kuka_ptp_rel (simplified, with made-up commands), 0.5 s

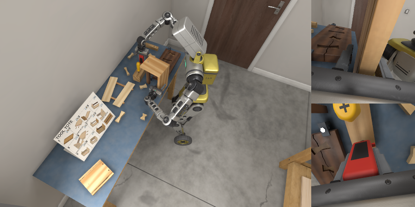R joints 113 43 -125 98 -75 71 -24, 464 -226 160, 0 0 -100, 94 -33 0, 42. L joints 40 40 -75 95 -32 66 -106, 273 3 112, -51 -86 0, -86 51 0, 42. Torso joints 447. Base. Camera 307 1043 1473, 1 -52 -85, -100 -6 3

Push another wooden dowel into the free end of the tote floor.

R: PTP_REL {A1 -0.02, A2 0.15, A3 -0.05, A4 0.33, A5 -0.37, A6 -0.43, A7 0.23}
R: GRIP(69.8)
L: PTP_REL {A1 -0.02, A2 0.06, A3 0.04, A4 -0.02, A5 0.04, A6 0.08, A7 -0.04}
L: GRIP(0.0)
